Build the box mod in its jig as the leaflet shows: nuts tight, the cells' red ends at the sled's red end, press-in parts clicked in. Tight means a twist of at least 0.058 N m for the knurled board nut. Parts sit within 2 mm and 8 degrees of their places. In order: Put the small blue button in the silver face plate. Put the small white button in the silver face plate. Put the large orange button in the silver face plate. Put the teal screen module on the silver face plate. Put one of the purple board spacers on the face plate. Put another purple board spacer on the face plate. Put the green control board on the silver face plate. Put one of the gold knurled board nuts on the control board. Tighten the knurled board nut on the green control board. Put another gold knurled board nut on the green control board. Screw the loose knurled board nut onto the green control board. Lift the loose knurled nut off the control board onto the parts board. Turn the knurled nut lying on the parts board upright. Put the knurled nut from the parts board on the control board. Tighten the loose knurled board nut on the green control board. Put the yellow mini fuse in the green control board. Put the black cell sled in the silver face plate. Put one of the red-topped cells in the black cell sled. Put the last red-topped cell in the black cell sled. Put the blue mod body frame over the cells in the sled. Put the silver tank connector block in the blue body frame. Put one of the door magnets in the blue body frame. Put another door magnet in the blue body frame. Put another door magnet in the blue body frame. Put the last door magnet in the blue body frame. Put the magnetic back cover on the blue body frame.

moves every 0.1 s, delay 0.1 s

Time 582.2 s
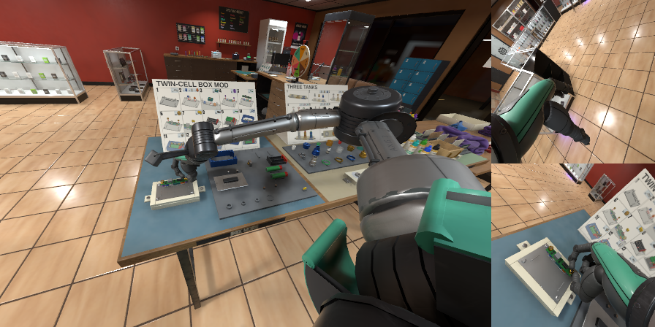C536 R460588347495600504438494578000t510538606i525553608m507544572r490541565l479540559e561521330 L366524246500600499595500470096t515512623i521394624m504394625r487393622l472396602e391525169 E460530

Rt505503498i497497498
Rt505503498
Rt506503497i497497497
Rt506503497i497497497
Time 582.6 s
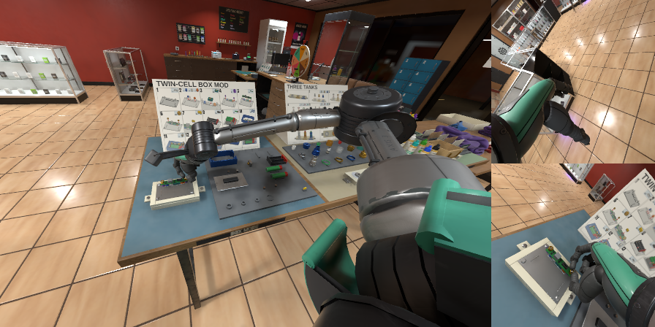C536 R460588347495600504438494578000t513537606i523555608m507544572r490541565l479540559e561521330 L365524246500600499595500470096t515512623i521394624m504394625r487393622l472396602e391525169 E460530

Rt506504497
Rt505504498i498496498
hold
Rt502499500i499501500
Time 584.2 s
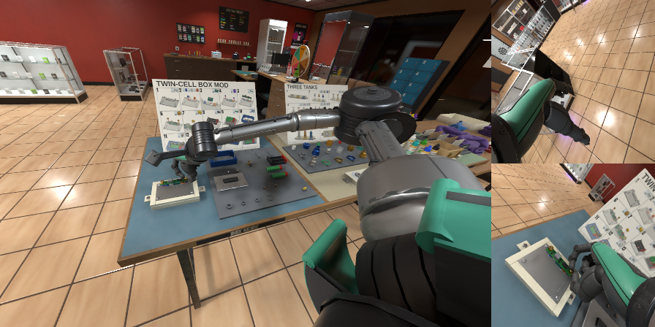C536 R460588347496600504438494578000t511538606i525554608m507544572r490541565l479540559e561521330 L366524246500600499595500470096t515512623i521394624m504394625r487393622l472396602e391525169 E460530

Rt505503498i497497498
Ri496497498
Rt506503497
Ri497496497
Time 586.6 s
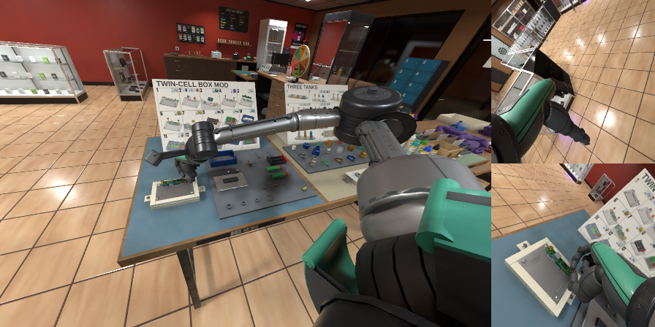C536 R460588347496600503438495578000t515536606i521555608m507544572r490541565l479540559e561521330 L366524246500600499595500470096t515512623i521394624m504394625r487393622l472396602e391525169 E460530

Rt505504498
Ri500496498
Rt502499500i499502500
Rt502497500i499505500
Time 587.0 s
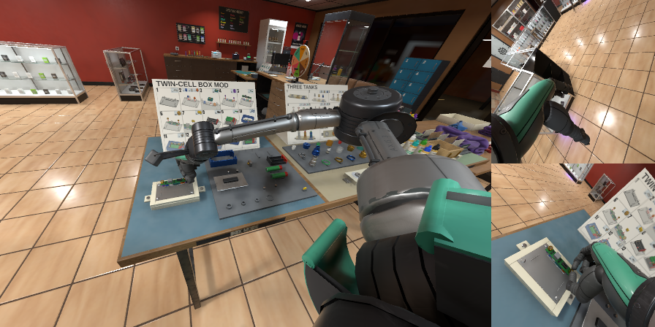C536 R460588347496600503438495578000t518536606i519556608m507544572r490541565l479540559e561521330 L366524246500600499595500470096t515512623i521394624m504394625r487393622l472396602e391525169 E460530

hold
Rt497498500i503503500
Rt492500500i507499500
Rt490502500i509497500
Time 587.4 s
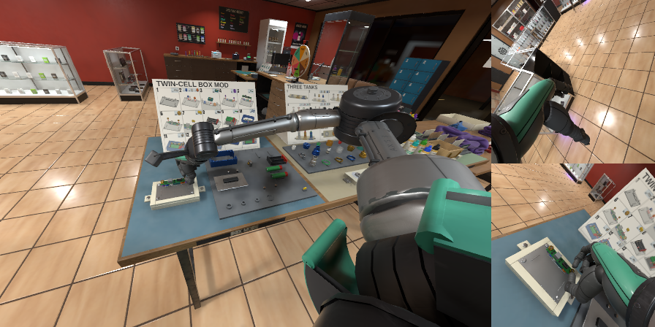C536 R460588347496600503438495578004t516534605i522560608m507544572r490541565l479540559e561521330 L366524246500600499595500470096t515512623i521394624m504394625r487393622l472396602e391525169 E460530

Rt492502500i506496500
Rt497503500i501495500
Rt502505499i497494498
Rt505507499i496493498
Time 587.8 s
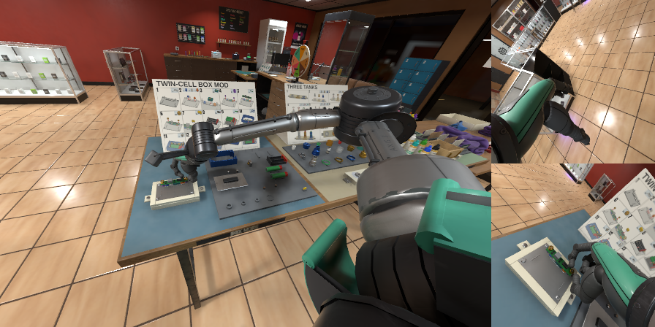C536 R460588347496600503438495578000t509536606i527555608m507544572r490541565l479540559e561521330 L365524246500600499595500470096t515512623i521394624m504394625r487393622l472396602e391525169 E460530

Rt505505499
Rt504503499
Rt505503498i497497498
Ri496497498
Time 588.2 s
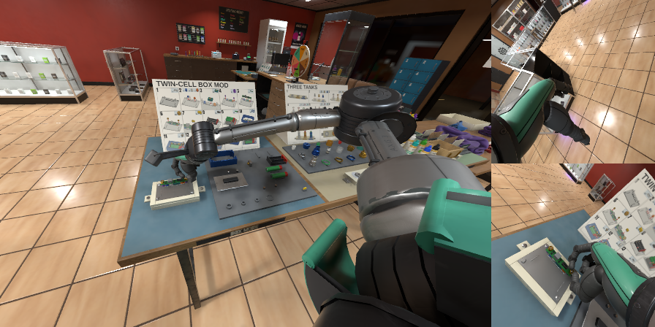C536 R460588347495600504438494578000t512538606i525554608m507544572r490541565l479540559e561521330 L365524246500600499595500470096t515512623i521394624m504394625r487393622l472396602e391525169 E460530

Rt505503498
Rt506504498i497497498
Rt506504497i497496497
Rt506504497
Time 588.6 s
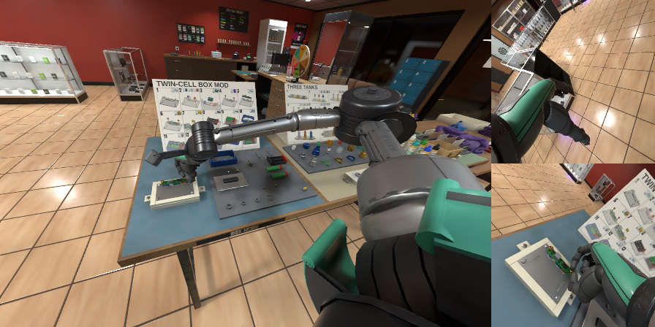C536 R460588347496600504438494578000t515536606i521555608m507544572r490541565l479540559e561521330 L366524246500600499595500470096t515512623i521394624m504394625r487393622l472396602e391525169 E460530

hold
Rt502499500i500501500
Rt502498500i500504500
Rt501497500i499505500
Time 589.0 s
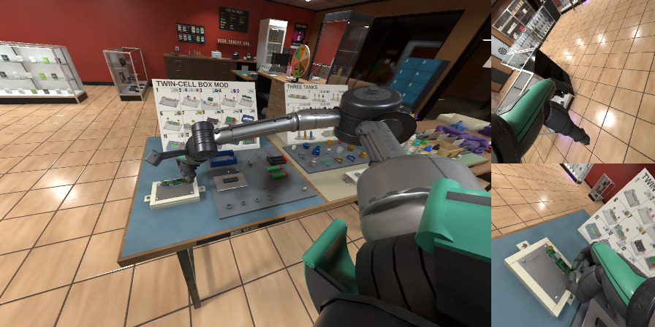C536 R460588347496600503438495578000t519536606i519556608m507544572r490541565l479540559e561521330 L366524246500600499595500470096t515512623i521394624m504394625r487393622l472396602e391525169 E460530

Rt498498500i501504500
Rt494499500i505501500
Rt490501500i508498500
Rt490502500i507496500
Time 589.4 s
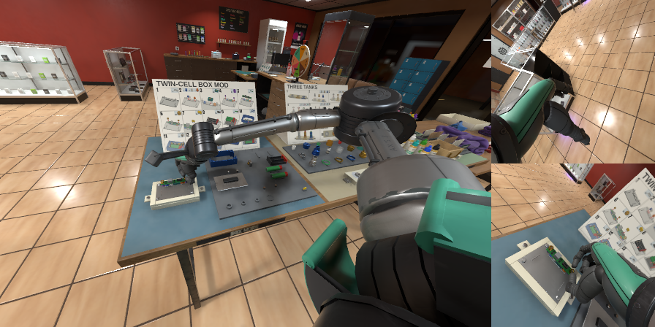C536 R460588347496600503438495578004t516534606i522560608m507544572r490541565l479540559e561521330 L366524246500600499595500470096t515512623i521394624m504394625r487393622l472396602e391525169 E460530

Rt495503500i504495500
Rt501505499i500494499
Rt504506499i496493498
Rt505505499
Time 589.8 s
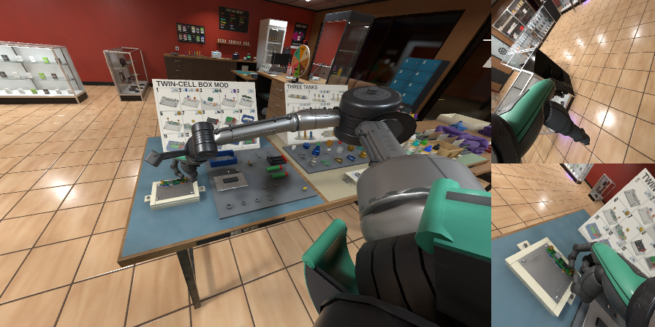C536 R460588347496600503438495578000t510538605i526554607m507544572r490541565l479540559e561521330 L366524246500600499595500470096t515512623i521394624m504394625r487393622l472396602e391525169 E460530

hold
Rt504503499i497497498
Rt505503498
R500501500t506503498i497497497
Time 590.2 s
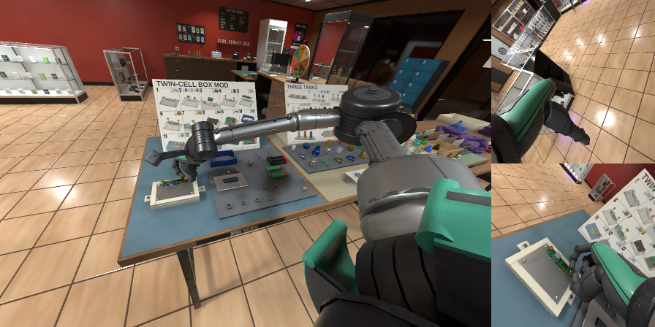C536 R460588347496600504438494578000t512538606i524554608m507544572r490541565l479540559e561521330 L365524246500600499595500470096t515512623i521394624m504394625r487393622l472396602e391525169 E460530

Rt506503498i497496497
Rt506503498i497496498
Ri497496498
Rt505504498
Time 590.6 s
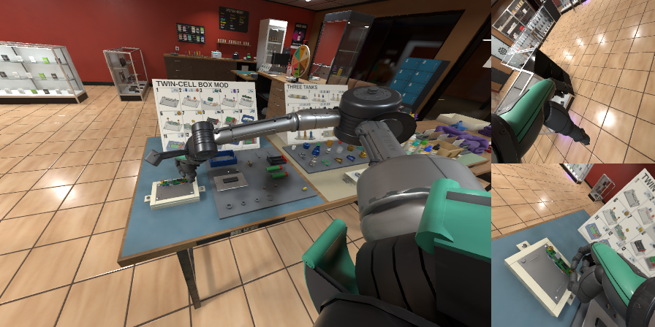C536 R460588347495600504438494578000t515536606i520555608m507544572r490541565l479540559e561521330 L366524246500600499595500470096t515512623i521394624m504394625r487393622l472396602e391525169 E460530

Rt503500500i499500500
Rt503499499i500503500
Rt503497499i500505500
Rt501497499
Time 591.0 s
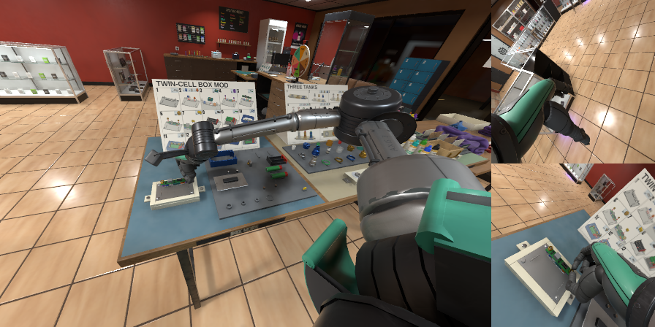C536 R460588347496600503438495578001t519535605i519558608m507544572r490541565l479540559e561521330 L365524246500600499595500470096t515512623i521394624m504394625r487393622l472396602e391525169 E460530

Rt496498500i503502500
Rt491501501i507499500
Rt489502501i508497500
Rt492503500i505496500
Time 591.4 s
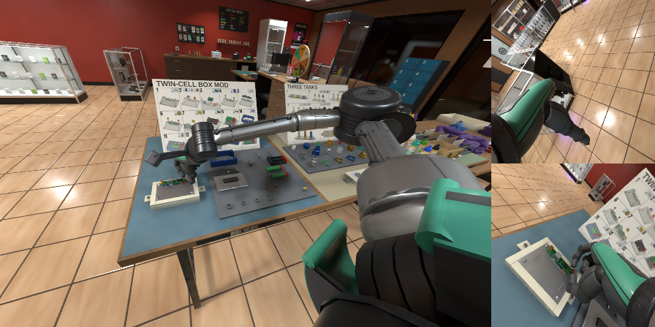C536 R460588347496600503438495578003t511534606i525559608m507544572r490541565l479540559e561521330 L366524246500600499595500470096t515512623i521394624m504394625r487393622l472396602e391525169 E460530

Rt498504499i501495499
Rt503506499i497494499
Rt505506499i496493498
Rt505504499
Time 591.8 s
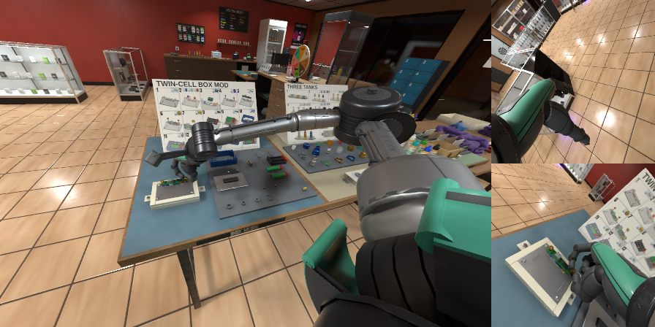C536 R460588347496600504438494578000t510538606i525553608m507544572r490541565l479540559e561521330 L366524246500600499595500470096t515512623i521394624m504394625r487393622l472396602e391525169 E460530

Rt505503499i498496498
Ri497497497
Rt505503498
Rt506503498i496497498
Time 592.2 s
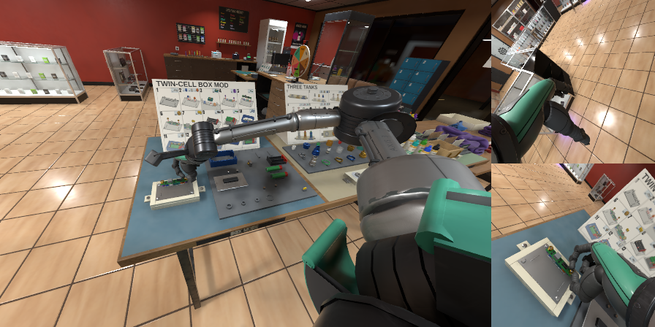C536 R460588347496600503438494578000t512537606i524554608m507544572r490541565l479540559e561521330 L365524246500600499595500470096t515512623i521394624m504394625r487393622l472396602e391525169 E460530

Rt506503498
Rt507504498i497496498
hold
Rt504505497
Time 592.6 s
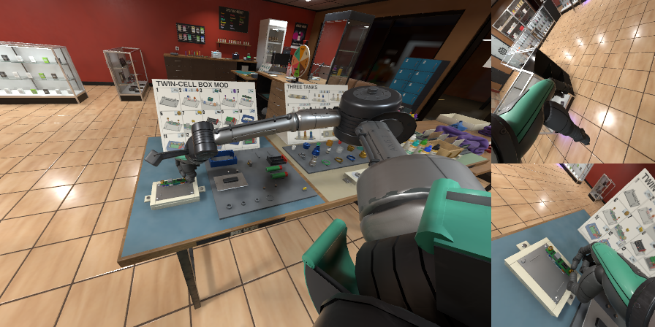C536 R460588347496600503438494578000t517536606i520555608m507544572r490541565l479540559e561521330 L366524246500600499595500470096t515512623i521394624m504394625r487393622l472396602e391525169 E460530

Rt502499499i499501499
Rt502498499i499504499
Rt501497500i499505500
Rt498498500i502503500
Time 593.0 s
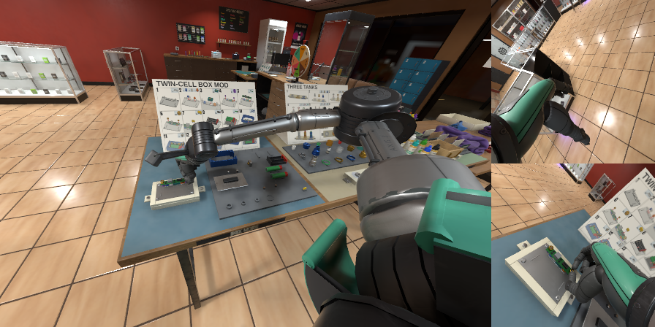C536 R460589347496600503438495578002t519534605i518559607m507544572r490541565l479540559e561521330 L365524246500600499595500470096t515512623i521394624m504394625r487393622l472396602e391525169 E460530

Rt493499500i506500500
Rt490501500i509497500
Rt491502500
Rt496503500i502496500
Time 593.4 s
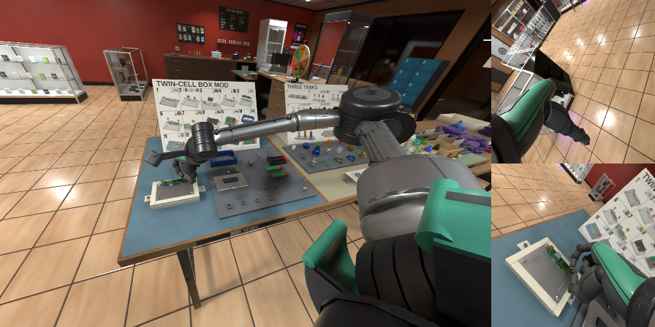C536 R460588347496600503438495578002t511534605i526558608m507544572r490541565l479540559e561521330 L366524246500600499595500470096t515512623i521394624m504394625r487393622l472396602e391525169 E460530

Rt501505500i498494499
Rt505507499i496493498
Rt505505499
hold
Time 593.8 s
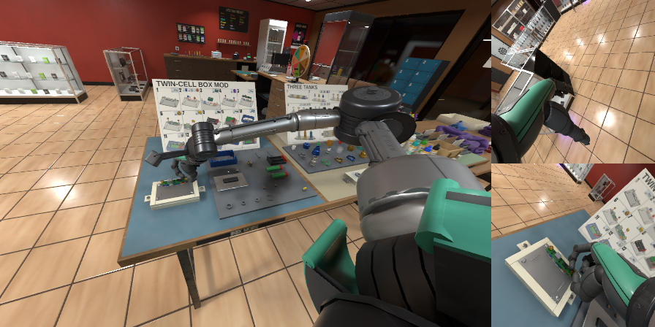C536 R460588347496600504438494578000t510538606i525553608m507544572r490541565l479540559e561521330 L366524246500600499595500470096t515512623i521394624m504394625r487393622l472396602e391525169 E460530

Rt504503498i497496498
Rt505503498i497497498
Rt505503498i496497498
Rt506503497
